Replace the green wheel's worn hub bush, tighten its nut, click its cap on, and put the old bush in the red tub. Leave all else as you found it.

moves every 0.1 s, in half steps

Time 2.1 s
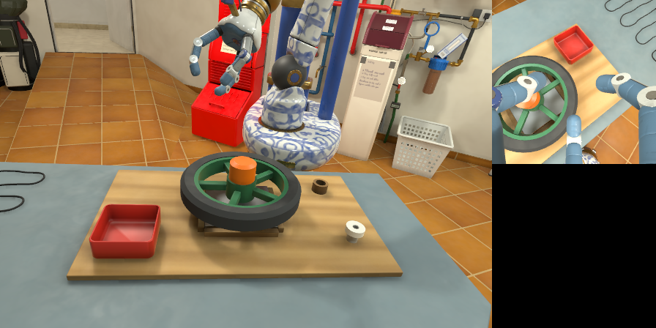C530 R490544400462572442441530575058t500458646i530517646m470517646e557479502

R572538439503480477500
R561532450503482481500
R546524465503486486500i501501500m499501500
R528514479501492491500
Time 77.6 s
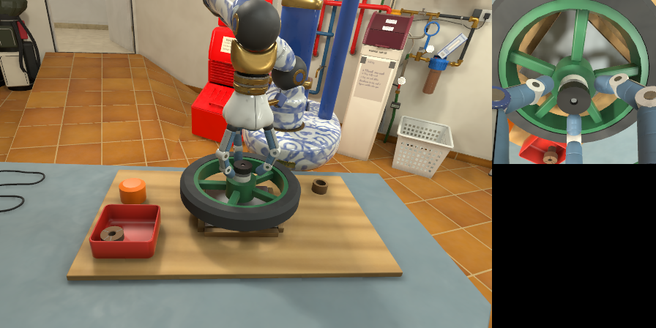C530 R505579384500600500538500408050t500467647i529516646m472517647e486510463

R500500500500390500500
R500500500500390500500e479530496
R500498500500388500500
R498500501500388500500e482528494
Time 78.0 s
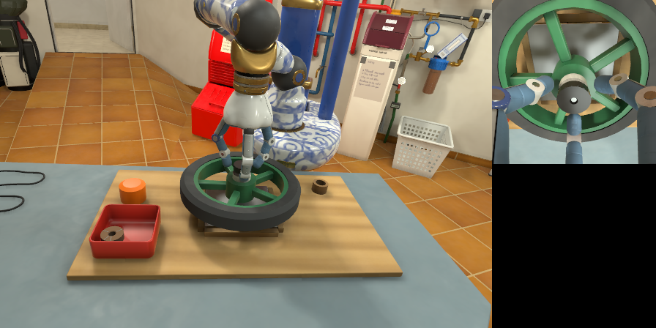C530 R505579384500600500594500466050t500467647i529516646m472517647e481517462

R500500500500390500500t500503500i498499501m502499500
R500500500500388500500t500505500i496498501m504497500e484530494
R500500500500388500500t500505500
R500500500500388500500t500505500i495497500m504497500e488528492
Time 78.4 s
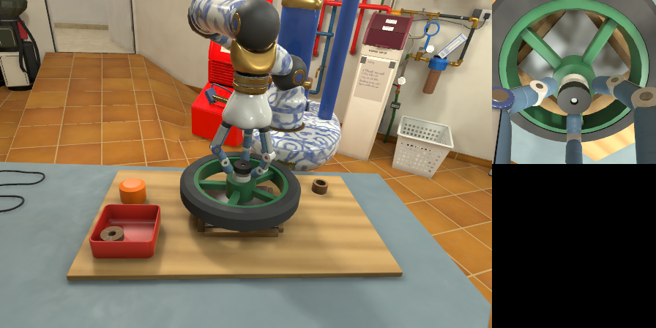C530 R505579384500600500588500547042t500472647i526515647m475514647e478523461

R502500499500396500500t500505500i495497500m504498500
R500500500500434500500t500505500i495497500m504498500
Rt500505500i495497500m504498500
Rt500502500i495497500m502499500
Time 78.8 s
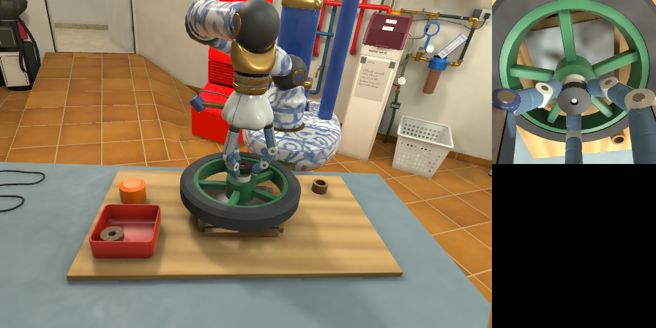C530 R505579384500600500555500583032t500477647i521512647m478512647e477526460

R501500502500500500500i498499499m502499499
R501500502500508500500t500514494i483490491m517490492
R500500500500546500500t500524488i472484481m529484482e503494501
R500500500500588500500t500525487i471484480m530484481
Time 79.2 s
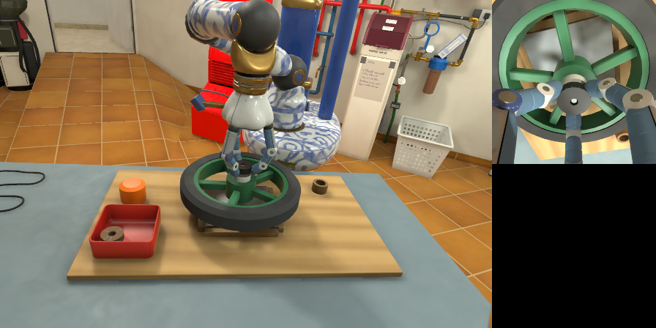C530 R505579384500600500566500575028t500478646i519510646m480511646e477525460

R500498500500608500500t500525486i469483479m530483480e509476507
R501498502500610500500t500527484i466481475m533482477
R501498502500612500500t500530482i463479471m535480473e514472507
R501498502500612500500t500531481i462478469m537479471
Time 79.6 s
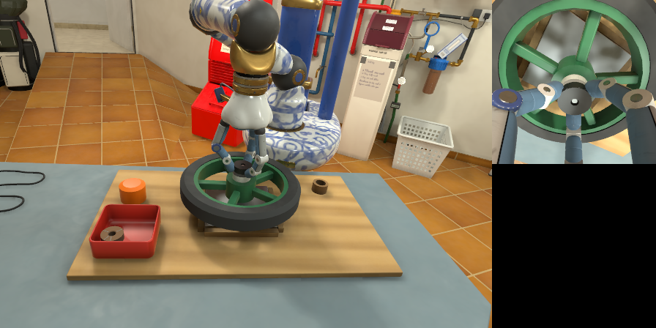C530 R505579384500600500600500502027t500479646i519511646m480511646e479519461

R502498499500610500500e517474504
R502498499501612502500
R500498500500612500500e519472505
R500498500500612500500
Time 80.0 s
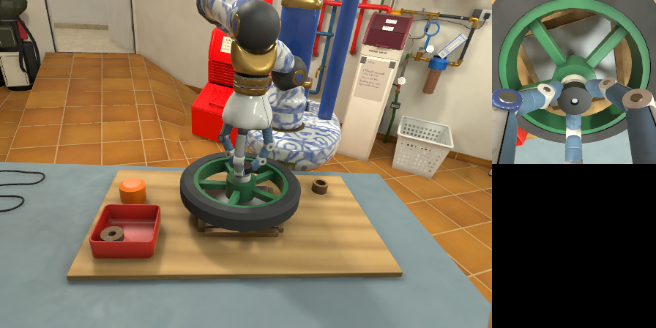C530 R505580384500600500569500428027t500479646i519510646m481510646e483513462

R500498500500612500500e521472504
R502498499501612502500
R502498499501612502500e523474503
R502498499498610501500
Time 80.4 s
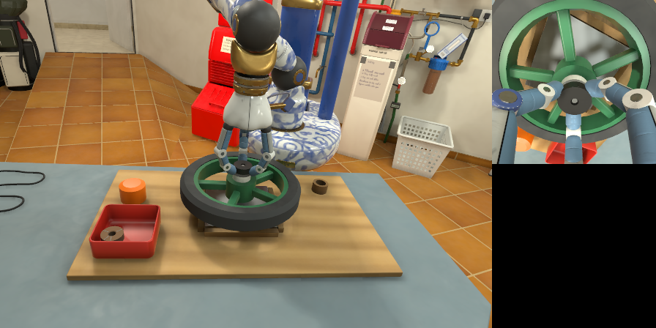C530 R505580384500600500492500400027t500479646i519510646m481510646e489507463

R500498500498610501500
R500498500500610500500e526478500
R500498500500612500500
R500498500500610500500e528482499
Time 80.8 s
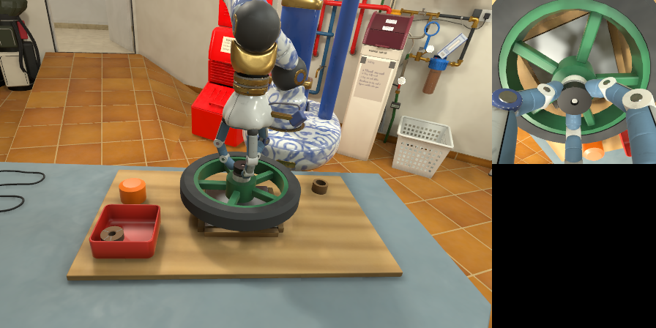C530 R505580384500600500421500438027t500479646i519510646m481510646e494502464

R500498500501612502500
R500498500501612502500
R500498500500610500500e524484496
R500498500500610500500
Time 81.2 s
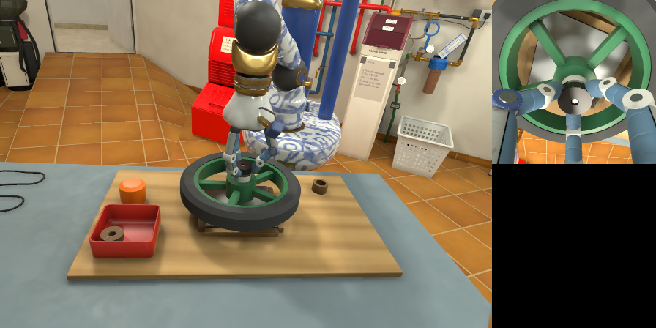C530 R505580384500600500401500517027t500479646i519510646m481510646e501498463

R498498501500610500500
R500498500501606502500t500524487i469483479m529484481e524490496
R498498501500580500500t500509496i488493495m511494495
R498498501500544500500t500499500i500500501m499500500
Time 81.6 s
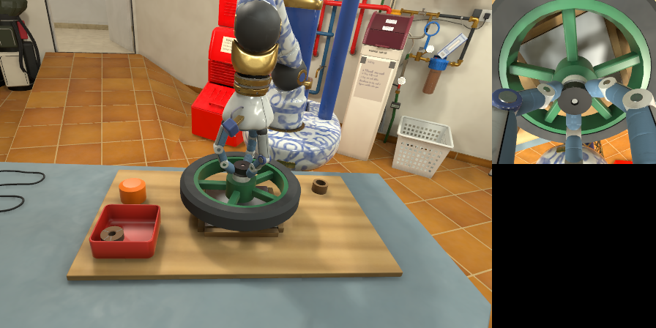C530 R505579384500600500438500578028t500478646i519510646m480511646e506496463

R500498500500508500500t500499500i501501500
R500500500500476500500t500499500i501501500m499501500
R498500501500436500500t500499499i501501499m499501499
R500500500500404500500t500495499i505503499m496503499e475512502
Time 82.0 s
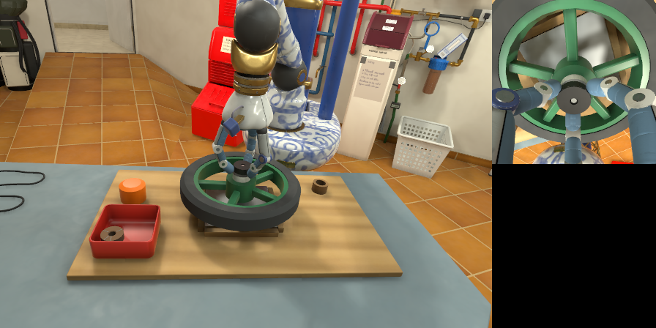C530 R505579384500600500426500567033t500476646i522512647m478512646e505496463

R500500500500392500500t500490500i508505499m493505500
R500500500500390500500t500493501m494504501
R501500502502390499500e468520501
R500500500502388499500i501501500
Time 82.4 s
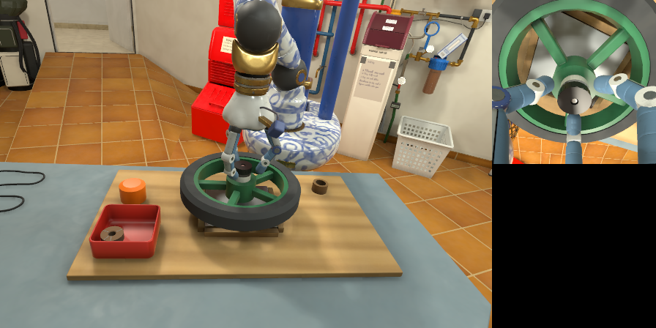C530 R505579384499600500400499492049t500467647i529516646m472516646e499499463

R500500500499388498500
R500500500499388498500e470522502
R500500500500388500500
R500500500500390500500e471526497
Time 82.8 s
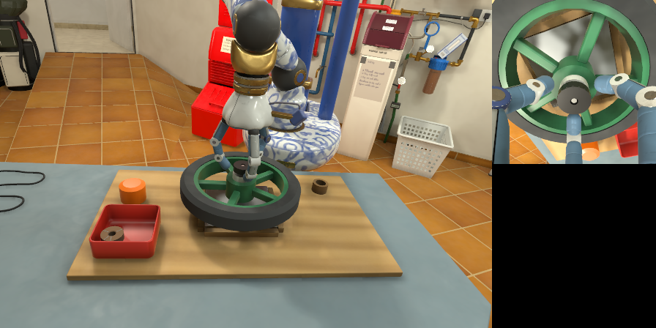C530 R505579384500600500432500427050t500467647i529517646m472516647e493504464

R500500500500390500500
R498500501500388500500
R500500500500388500500e472528496
R500500500500388500500
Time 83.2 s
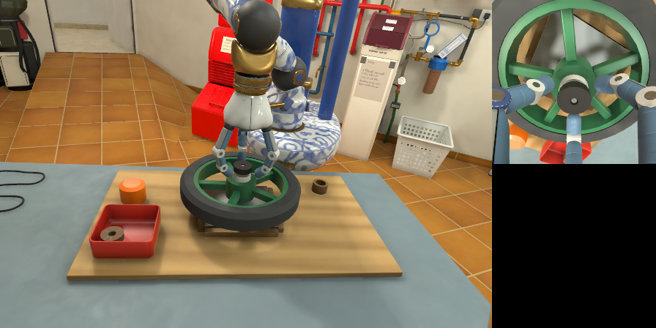C530 R505579384500600499508500400050t500467647i529517646m472516647e487509463

R500500500502390499500e475530493
R502500499500388500500
R500500500500390500500e481530495
R501500502500390500500
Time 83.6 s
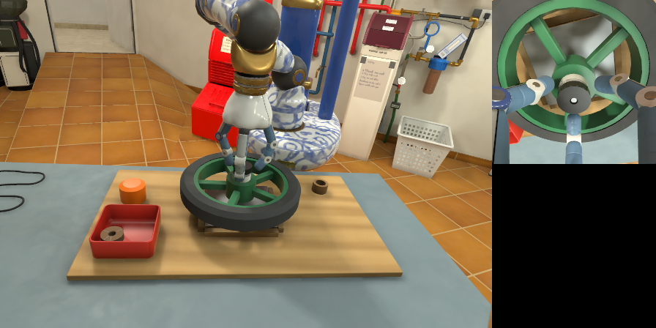C530 R505579384500600500585500448050t500467647i529517646m472516647e482516462

R500498500500390500500e483530492
R500498500500388500500t500503500i499499501m503499500
R500500500500388500500t500505500i497498501m504498500
R500500500500390500500t500505500i496498500m504497500e488528492
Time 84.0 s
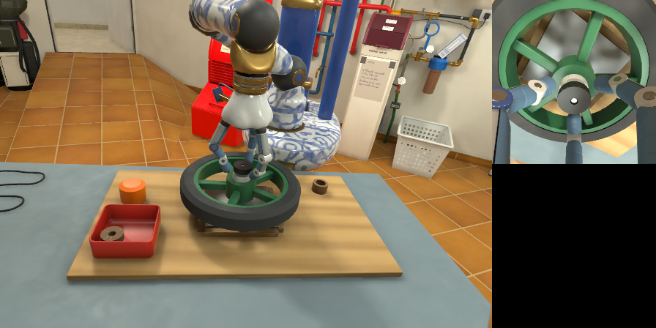C530 R505579384500600500596500528046t500470647i528516647m474515647e479521461

R500500500500390500500t500505500i495497500m504497500
R500500500500396500500t500505500i495497500m504497500e490526491
R502500499500434500500t500505500i495498500m505498500
R500500500500476500500t500505500i495497500m505498500
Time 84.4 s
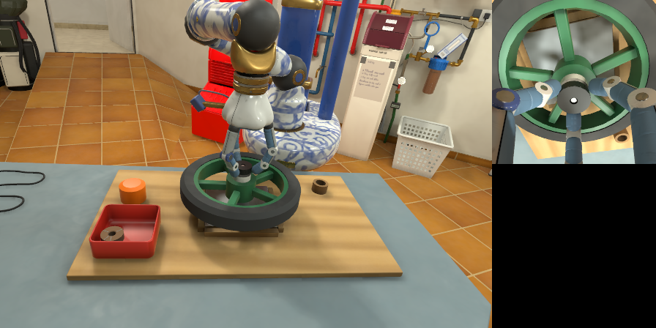C530 R505579384500600500557500582034t500476647i522513647m478512647e476526460

Rt500500499i495497500m505498500
Rt500507497i492495496m508495496
R500500500500508500500t500520490i477486486m524486485
R500500500500544500500t500531483i465480474m535480473
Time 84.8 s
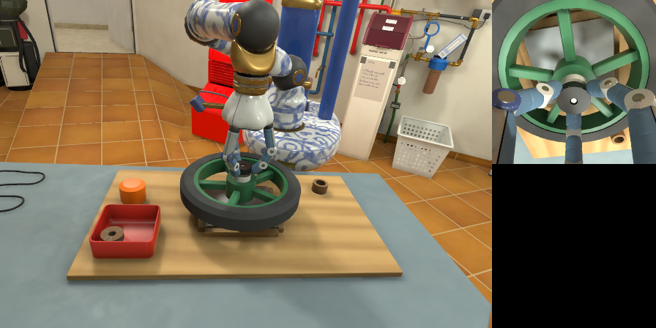C530 R505579384500600500557500582029t500478646i520511646m481511646e477526460

R500500500500584500500t500532480i463479470m537478469e507482506
R500498500500602500500t500531481
R500498500501604502500e511476506
R501498502501606502500
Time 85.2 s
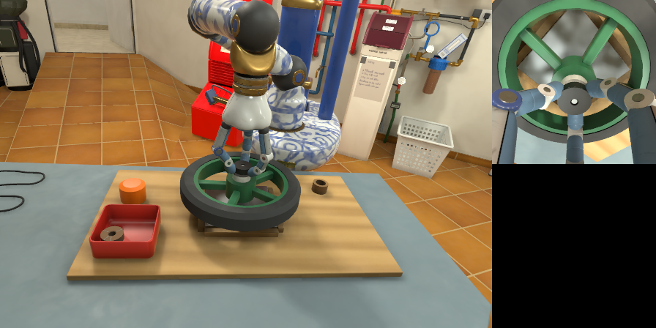C530 R505580384500600500596500527027t500479645i520511646m482512646e479522461

R500498500500606500500m535476470e513474505
R500498500500606500500
R500498500500606500500e516474506
R500498500500606500500
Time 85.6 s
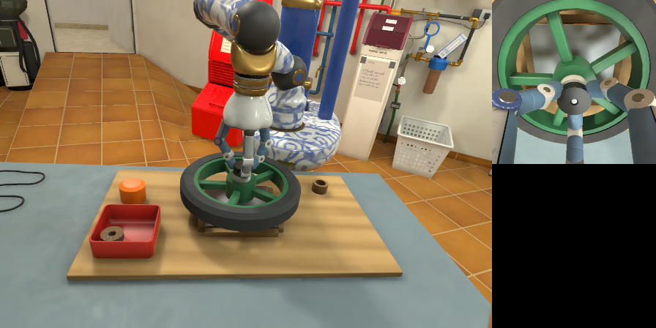C530 R505580384500600500587500451027t500479646i520511646m482512646e482516462

R500498500500606500500e518474506
R500498500500606500500
R500498500500604500500e521474504
R500498500501606502500
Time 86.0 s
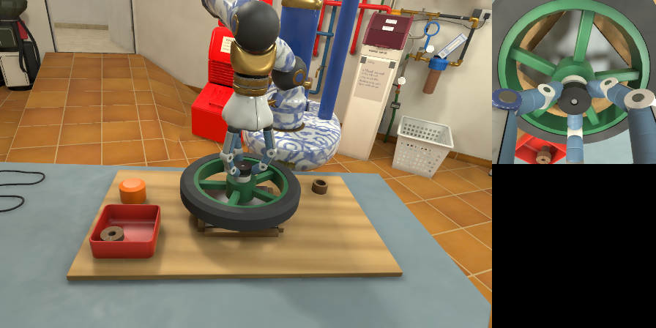C530 R505580384500600500526500403027t500479646i519511646m482512646e486510463

R500498500501606502500e522476501
R500498500498604501500
R500498500498604501500
R500498500500606500500e526480500
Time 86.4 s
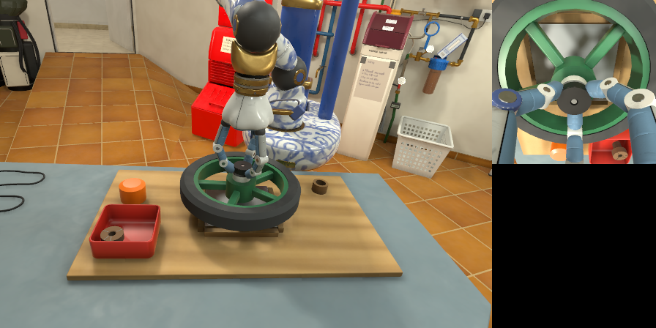C530 R505580384500600500449500414027t500479646i519511646m482512646e492504463

R500498500500606500500m535475470
R500498500500604500500
R500498500501606502500e525482498
R500498500501606502500
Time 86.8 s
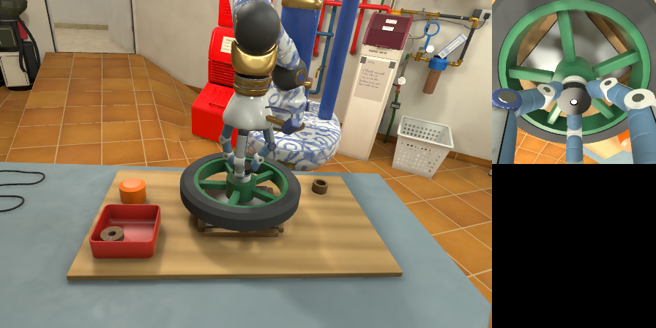C530 R505580384500600500406500466027t500479646i519511646m482512646e497500463

R500498500500602500500
R500498500498592501500i463480471m533474471e522486501
R500498500500574500500
R499498498500558500500i460483470m530471471
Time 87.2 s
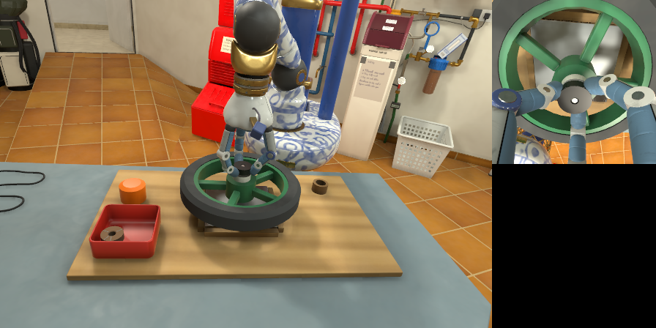C530 R505580384500600500409500540027t500479646i523507646m487515645e502497463

R499498498501544502500i458486470m527469471
R498498496501526502500i457489471m525466472
R497498497i456491471m523464472
Rt501531481i456492471m523462471
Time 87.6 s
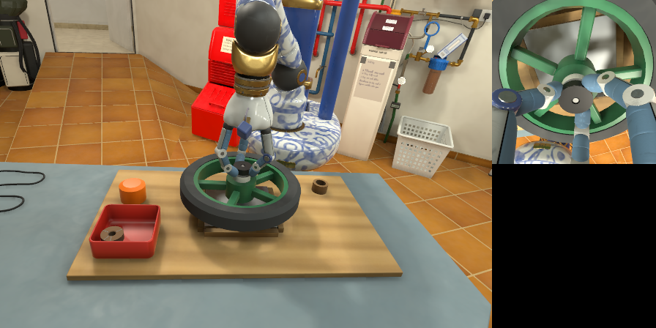C530 R505580384500600500418500557028t500479646i524504645m489518644e504497463

hold
R497498499500500500500t501531481i455494471m522461470
R497498499500488500500
R497498499500478500500t501524487i462493478m524468474
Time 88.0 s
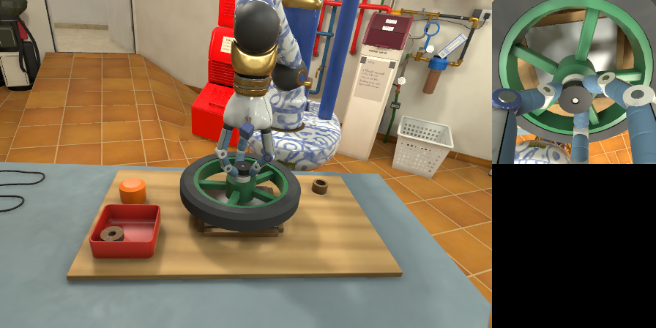C530 R505580384500600500414500551027t500479646i523506645m488517645e504497463

R497498499501484502500t500509496i487497495m509488494
Rt500499500i501499500m501501500
R499498498500500500500i502499500m501502500
Rt500499500i502500500m500502500
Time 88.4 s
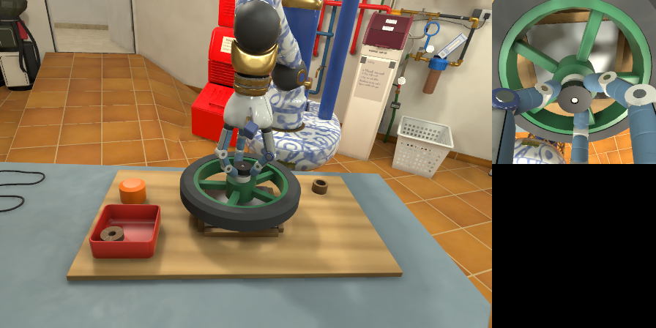C530 R505580384500600500412500547032t500476646i525506646m486519646e503497463

Rt500499500i502500500m500501499
Rt500495500i504503500m494502500
Rt500493500i502506500m490501500
Ri501507500m489498501
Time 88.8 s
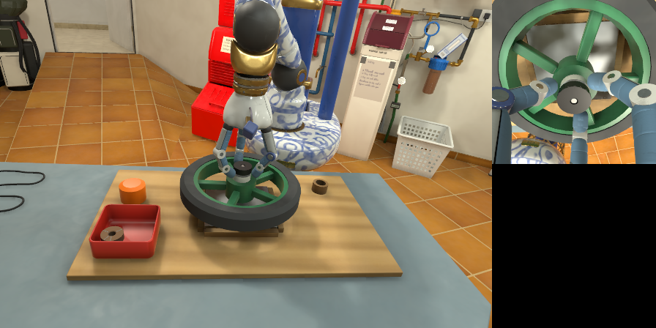C530 R505580384500600500412500547043t500470646i528510646m480520646e503497463

Ri499506500m492496501
R500498500
R500480500
R498460501t500497500i503503500m496501500e501494508
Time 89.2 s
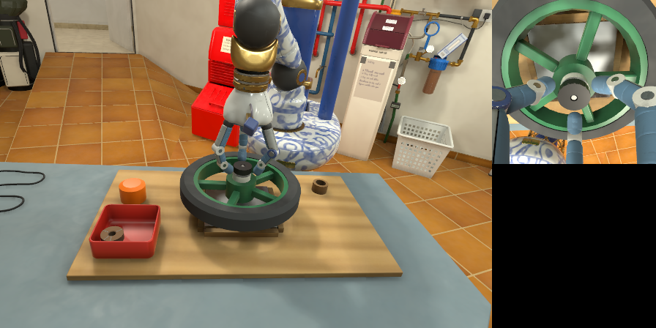C530 R505577384500600500412500547046t500468646i527514646m474516646e504497463

R484456503500504500500t500492500i507505500m492503500e498496510
R462464503500508500500m493503500e492500508
R434478504500514500500e483506505
R409492506500518500500e472514501
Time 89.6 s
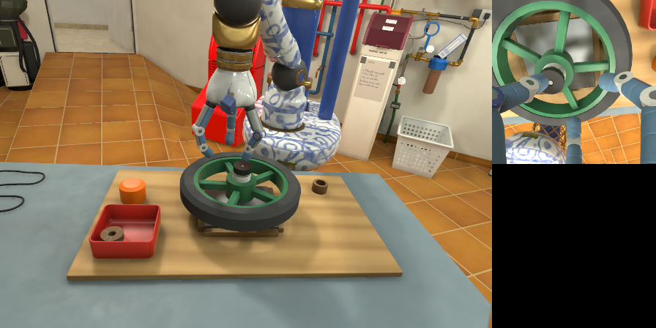C530 R494570385500600500416500554061t500461646i533519646m467519647e502496465

R394500506500520500500e467520499
R392500507500522500500e465524495
R396500505501522502500e467528490
R392502507501522502500e466534486
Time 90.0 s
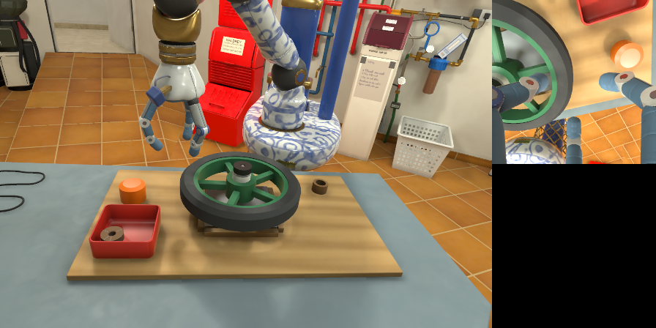C530 R471570386500600500426500567062t500461646i534519646m466519647e494502464

R394508506500522500500e465540484
R400518505500520500500e466544482
R419542504501516502500e470542485
R442564501499512503500e472538490
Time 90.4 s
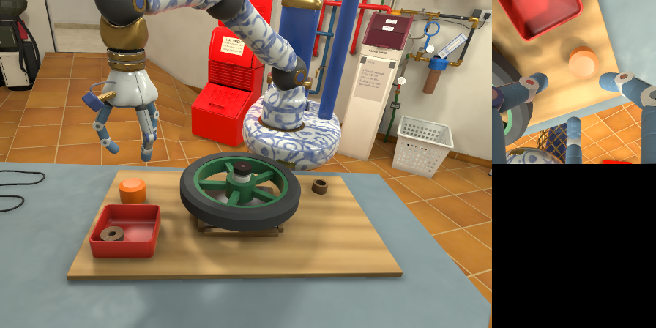C530 R452577387501600500436500576062t500461646i534519646m466519647e487511461

R468564501
R487550501499502503500
R498530501
hold
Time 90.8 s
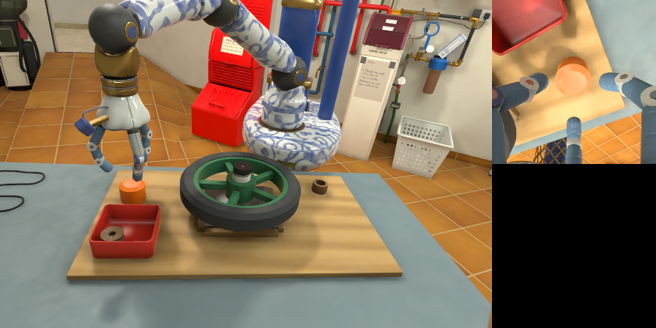C530 R449586387500600500437500578062t500461646i534519646m466519647e484515460

R503500501500500500500
hold
R500498500
hold
R500510500
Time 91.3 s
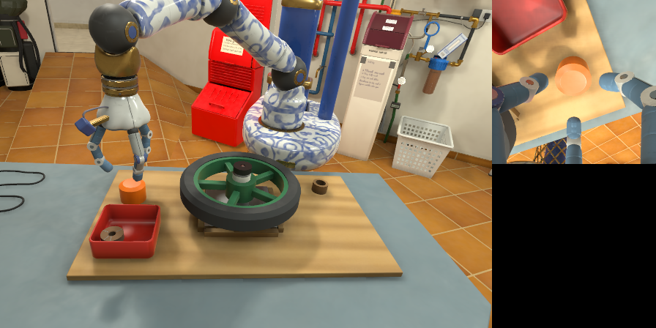C530 R449586387500600500437500578062t500461646i534519646m466519647e484515460

R502528499
R500542500
R501544502
R501542502t500504500i496498500m504498500
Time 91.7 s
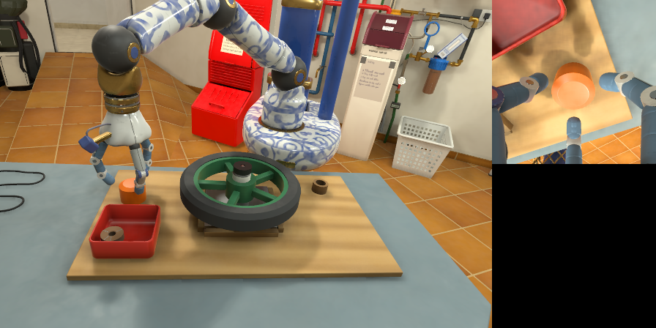C530 R449595387500600500437500578062t500461646i534519646m466519647e483517460

R500540500
R500530500t500504500m504498500
Rt500504500i496498500m504498500
Rt500504500m504498500
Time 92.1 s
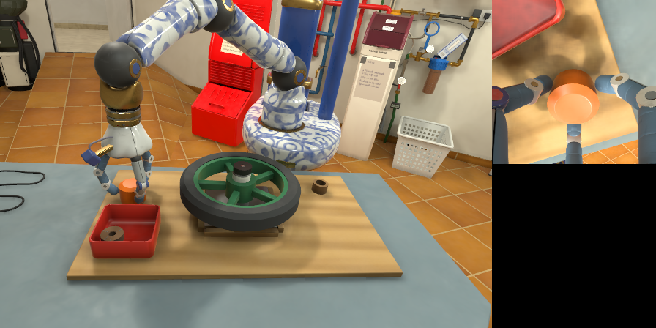C530 R449600387500600500437500578051t500466646i529517646m471517647e482518459

Rt500504500i497498500m504498500
Rt500499500i500500501m500499500
R502490499t500513496i484491494m517490493
R502470499t500526489i469482483m531481482
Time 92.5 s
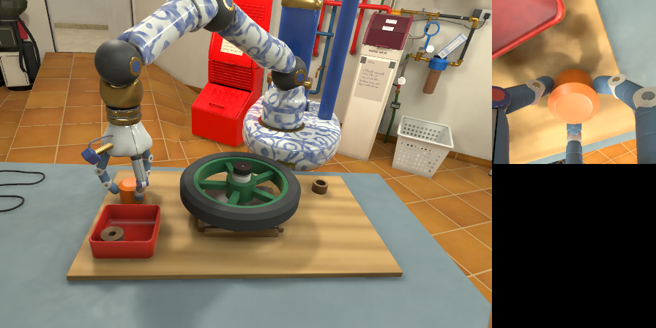C530 R449598387500600500437500578046t500468646i527515646m474516646e482518459

R504444500t500534483i461478473m539477473e507484506
R511420500500498500500e512478508
R525410498500496500500t500532484m537477475e520470507
R544410497500492500500t500531484e527462508
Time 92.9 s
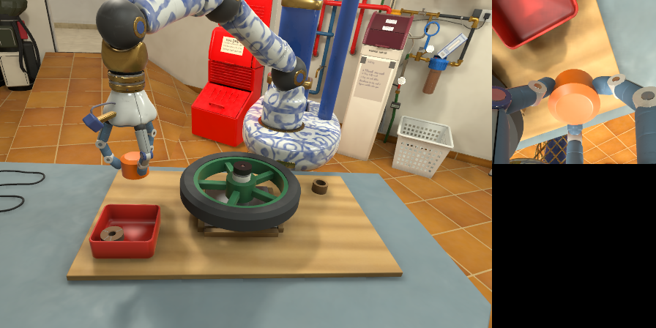C530 R453582387500600500435500576044t500470645i527515645m475516645e485513461

R561422496502488499500
R576438496502484499500
R589458495500482500500
R598474495500482500500
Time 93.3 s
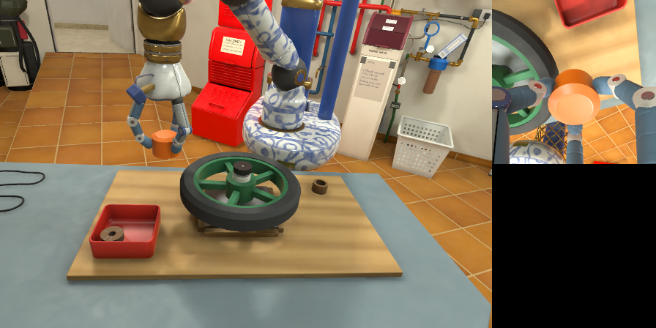C530 R470570386499600500427500568044t500470645i527515645m475516645e493503464

R600488495502480499500
R602496494501480497500e526476506
R604498493499480498500e524480505
R597498494499482498500
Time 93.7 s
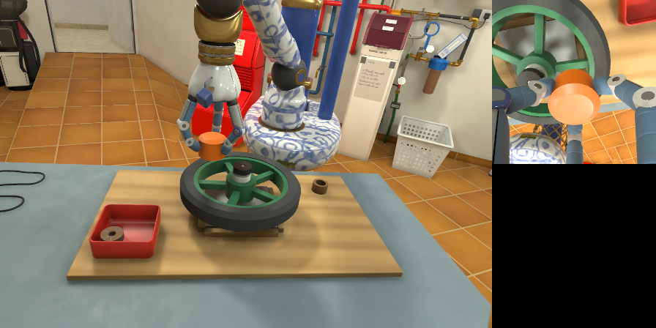C530 R493569385499600500417500556044t500470645i527515645m475516645e500497465

R586500494502484499500
R566500496502486499500
R539500499499492498500
R515500500
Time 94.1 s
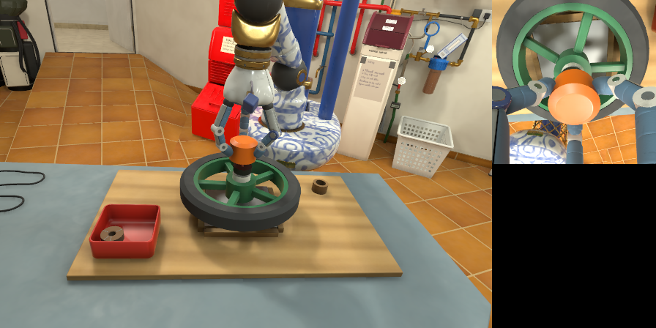C530 R505569384500600500413500549044t500470645i527515645m475516645e505495464

hold
hold
R500512500
R500526500
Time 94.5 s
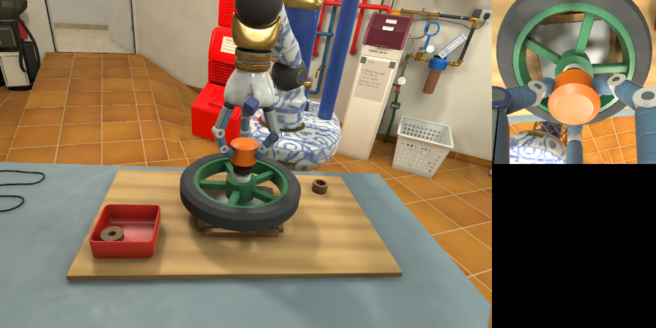C530 R505571384500600500413500549044t500470645i527515645m475516645e505495464

R500534500
R498538501i461479474m536476475
R499536503e487510495
R500532500
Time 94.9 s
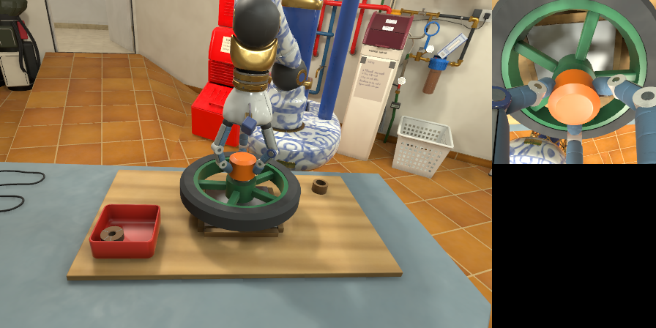C530 R505579384500600500413500549044t500470645i526515645m475516645e503497463

R500528500
R502526499
R500530500
R500536500i463478475m538477474
